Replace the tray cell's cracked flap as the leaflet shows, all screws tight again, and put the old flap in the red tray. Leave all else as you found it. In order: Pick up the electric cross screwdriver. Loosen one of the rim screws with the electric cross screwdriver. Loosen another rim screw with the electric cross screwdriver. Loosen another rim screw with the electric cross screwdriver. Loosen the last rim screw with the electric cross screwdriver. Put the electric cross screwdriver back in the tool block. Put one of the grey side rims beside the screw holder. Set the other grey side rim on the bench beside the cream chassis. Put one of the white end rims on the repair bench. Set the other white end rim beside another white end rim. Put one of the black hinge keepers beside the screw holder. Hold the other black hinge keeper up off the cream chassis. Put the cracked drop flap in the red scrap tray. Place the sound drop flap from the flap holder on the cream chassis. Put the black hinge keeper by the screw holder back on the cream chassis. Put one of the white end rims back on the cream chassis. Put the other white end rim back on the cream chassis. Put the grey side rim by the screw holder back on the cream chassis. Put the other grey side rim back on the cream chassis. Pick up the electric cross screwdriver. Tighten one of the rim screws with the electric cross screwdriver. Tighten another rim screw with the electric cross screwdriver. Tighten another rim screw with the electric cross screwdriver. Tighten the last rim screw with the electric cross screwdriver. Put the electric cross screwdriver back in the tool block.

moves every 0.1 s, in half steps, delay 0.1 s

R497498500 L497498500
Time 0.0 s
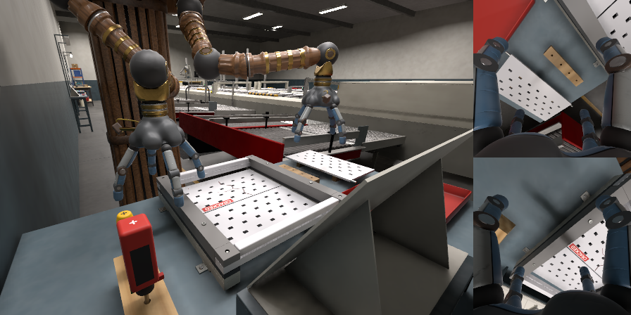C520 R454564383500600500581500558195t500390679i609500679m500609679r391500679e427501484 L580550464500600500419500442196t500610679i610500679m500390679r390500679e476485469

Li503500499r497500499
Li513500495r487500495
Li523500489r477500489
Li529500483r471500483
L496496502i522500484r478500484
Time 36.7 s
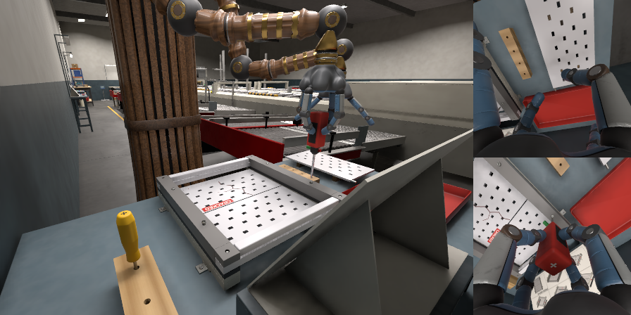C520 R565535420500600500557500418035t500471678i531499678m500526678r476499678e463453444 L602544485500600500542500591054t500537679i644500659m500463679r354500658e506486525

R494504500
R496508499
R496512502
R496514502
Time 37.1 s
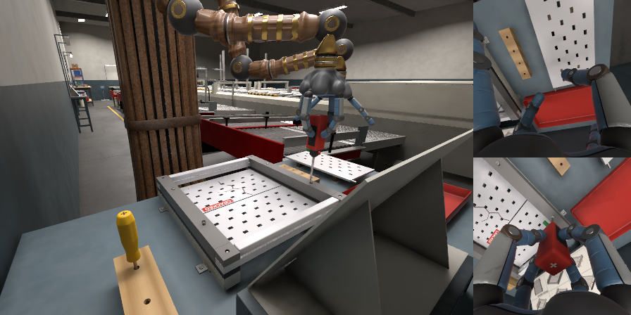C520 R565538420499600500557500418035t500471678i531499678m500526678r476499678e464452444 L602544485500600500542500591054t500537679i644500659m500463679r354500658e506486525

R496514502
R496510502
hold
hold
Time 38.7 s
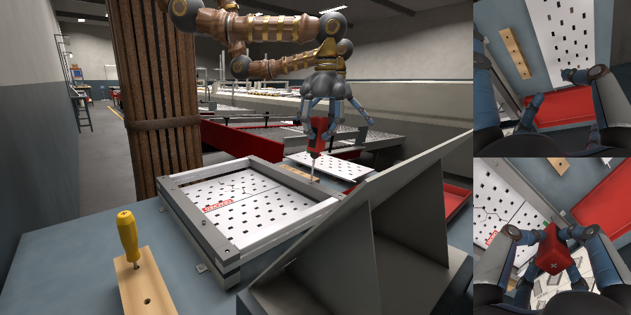C520 R566538420500600500557500418035t500472678i531499678m500526678r476499678e465451443 L602544485500600500542500591054t500537679i644500659m500463679r354500658e506486525

Rt501522487m503471483
R493508502
hold
R492508503
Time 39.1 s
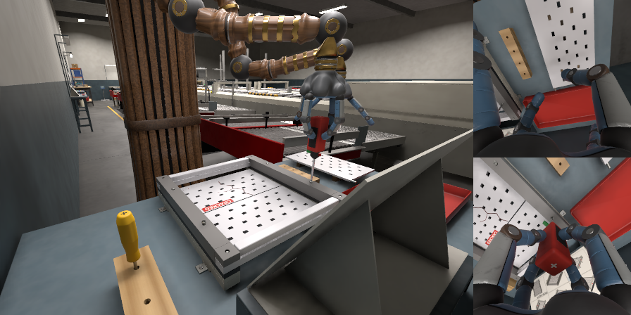C520 R566538420500600500557500418035t500472677i531499678m500526678r476499678e465451443 L602544485500600500542500591054t500537679i644500659m500463679r354500658e506486525

Rt501522488
hold
R492508500
hold
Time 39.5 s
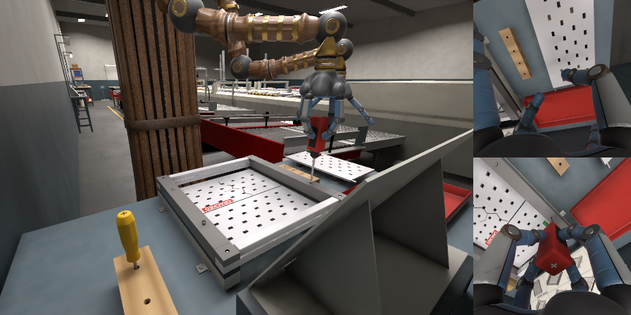C520 R565538420500600500557500418035t500472677i531499678m500526678r476499678e465451443 L602544485500600500542500591054t500537679i644500659m500463679r354500658e506486525

R493508502
hold
R492508503
R490506502
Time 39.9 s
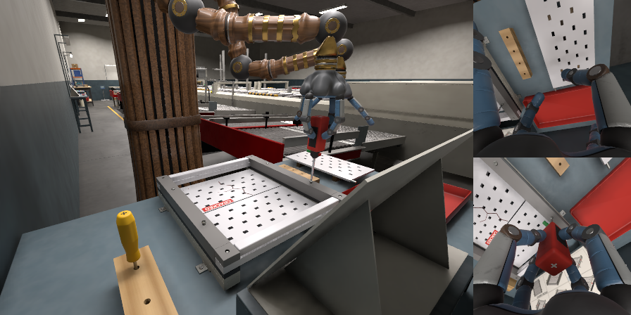C520 R566538420500600500557500418035t500471677i531499678m500526678r476499678e465451443 L602544485500600500542500591054t500537679i644500659m500463679r354500658e506486525

hold
hold
hold
R493508502
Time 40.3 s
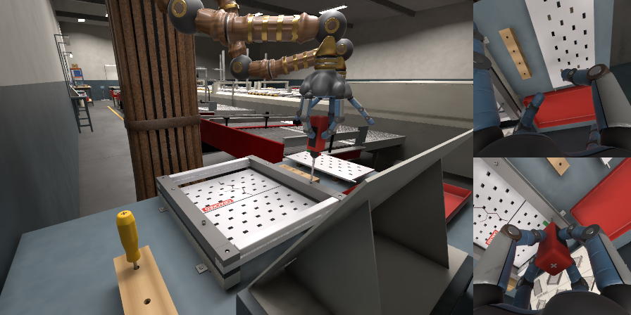C520 R565537420500600500557500418035t500471677i531499678m500526678r476499678e464452443 L602544485500600500542500591054t500537679i644500659m500463679r354500658e506486525

hold
R493504502
R493490502
R490476505
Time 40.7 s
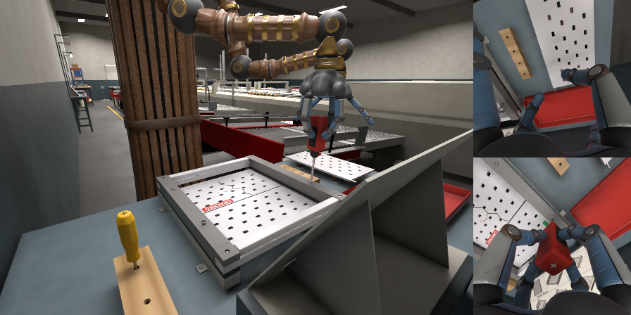C520 R565537420500600500557500418035t500471678i531499678m500526678r476499678e464452444 L602544485500600500542500591054t500537679i644500659m500463679r354500658e506486525

R485470513t501523487i466498480
R474476528
R457486553t501523487
R444492573t501523488
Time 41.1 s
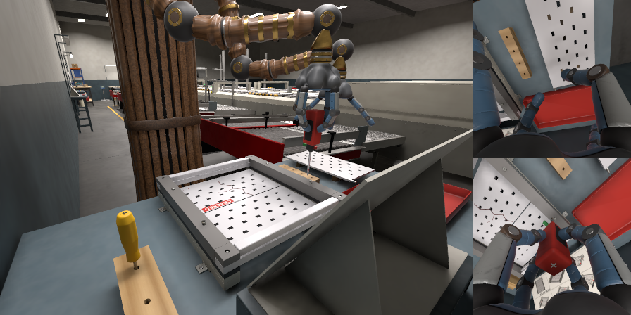C520 R560532426500600500557500418035t500471677i531498678m502526678r476498678e457460447 L602544485500600500542500591054t500537679i644500659m500463679r354500658e506486526

R436498582500500500500t501523487i465500479m500471483
R435500584t501523487i466502480m498470483
R433502585t501523488
R435502584t501523488
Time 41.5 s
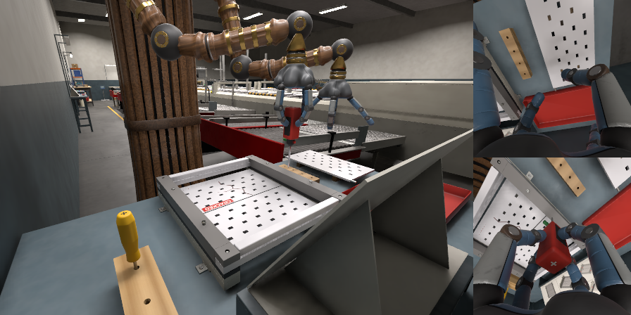C520 R546532445501600499557499418035t500472677i531497678m503527678r476497678e442472456 L602544485500600500542500591054t500537679i644500659m500463679r354500658e506486525

R437500581500500500500t501522488m498469482r530500482
R444500573t501522487r530500481
R457500556t501522487
R472498537t502522487
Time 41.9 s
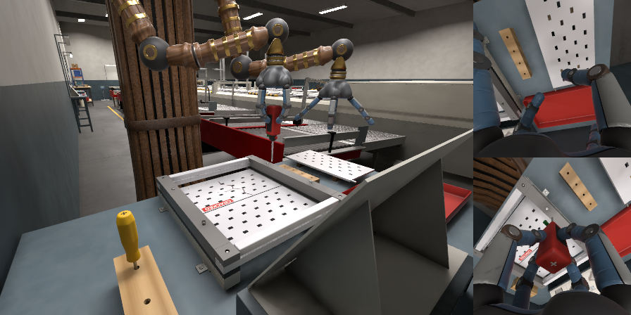C520 R534533461501600499557498418035t500472677i530497678m502527678r476497678e430479461 L602544485500600500542500591054t500537679i644500659m500463679r354500658e507486525

R485498516t502522488m497469482
Rt502522488r530501481
Rt502522488
Rt502522488m497468481r531501481
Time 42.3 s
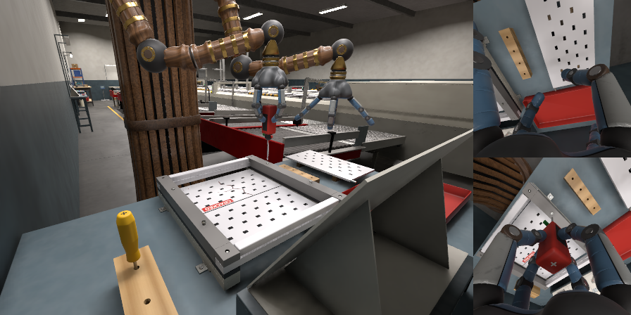C520 R533533462501600499557499418035t500472677i530498678m502527678r475498678e429479462 L603544485500600500542500591054t500537679i644500659m500463679r354500658e507486525

R497496503t502522488i467502481
R498500511t502522488
R499504516t502522488
R499504510t502522488r531502480
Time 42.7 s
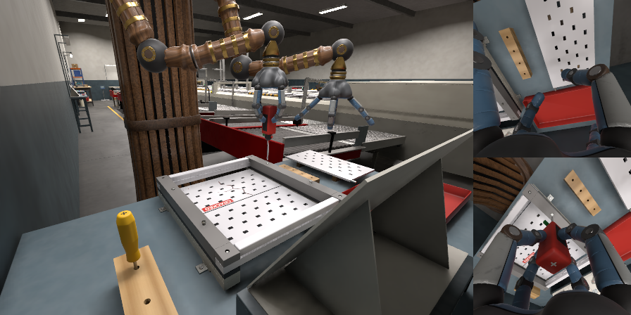C520 R533534465501600499557499418035t500472677i530498678m502527678r475498678e429479462 L602544485500600500542500591054t500537679i644500659m500463679r354500658e506486525

R499502504t502521488
R497502500t502521488i468502481m496468481
R496504499t502521488
R496510499t502521488
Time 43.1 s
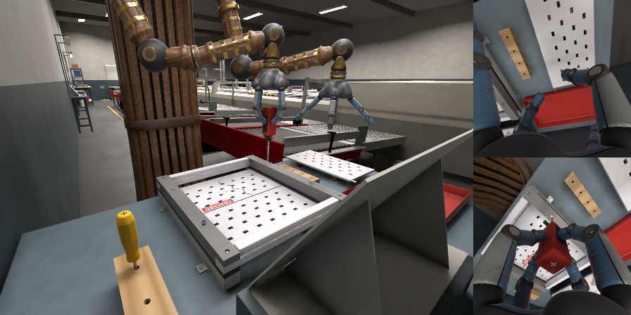C520 R533536465501600499557499418035t500472677i530498678m501527678r475498678e429479462 L602544485500600500542500591054t500537679i644500659m500463679r354500658e507486525

R496516502t502521488r532503480
R496516502t502521489
R496516502t502521489i468502482
Rt502521489
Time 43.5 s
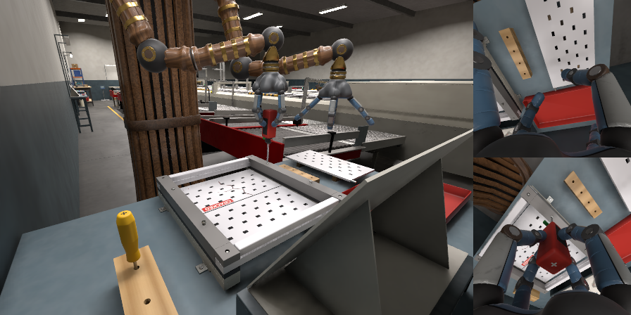C520 R534538465501600499557499418035t500473677i530498678m501527678r475498678e429479462 L602544485500600500542500591054t500537679i644500659m500463679r354500658e507486525

R494516500m499467480r532502480
hold
hold
hold
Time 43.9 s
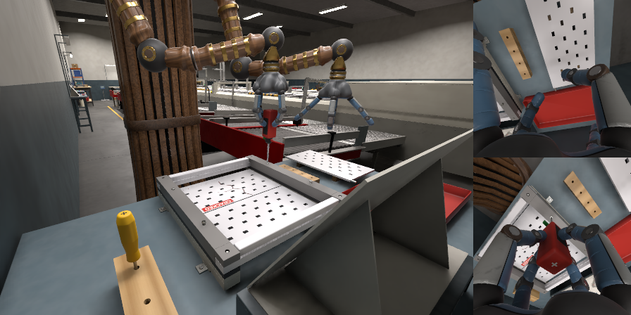C520 R534537465501600500557499418035t500473677i530498678m502527678r476498678e430479462 L602544485500600500542500591054t500537679i644500659m500463679r354500658e507486525

hold
hold
hold
hold
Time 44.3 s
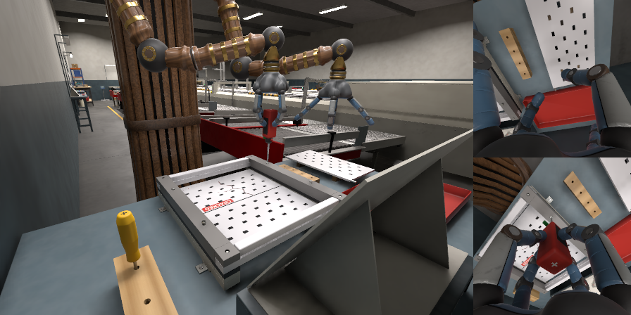C520 R534537465501600500557499418035t500473677i530498678m502527678r476498678e430479462 L602544485500600500542500591054t500537679i644500659m500463679r354500658e507486525

hold
R492516500
hold
hold
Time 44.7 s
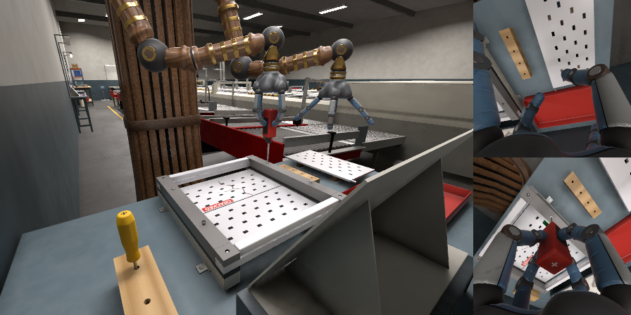C520 R534537465501600500557499418035t500473677i530498678m502527678r476498678e430479462 L602544485500600500542500591054t500537679i644500659m500463679r354500658e507486525

hold
hold
hold
R493518499
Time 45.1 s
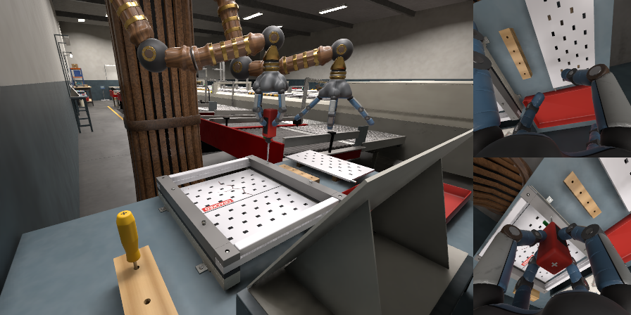C520 R534537465501600500557499418035t500473677i530498678m502527678r476498677e430479462 L602544485500600500542500591054t500537679i644500659m500463679r354500658e507486525

hold
R492518500
hold
R492518500
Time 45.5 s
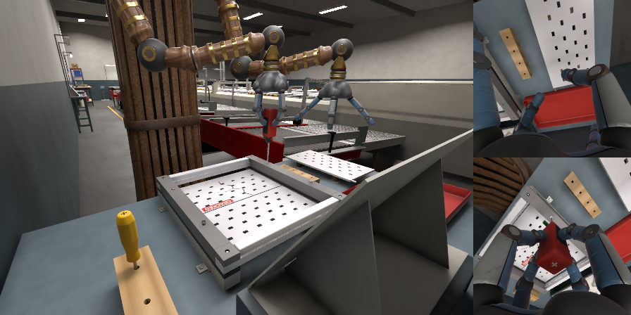C520 R534537465501600500557499418035t500473677i530498678m502527678r476498677e430479462 L602544485500600500542500591054t500537679i644500659m500463679r354500658e507486525

hold
hold
R493518502
hold
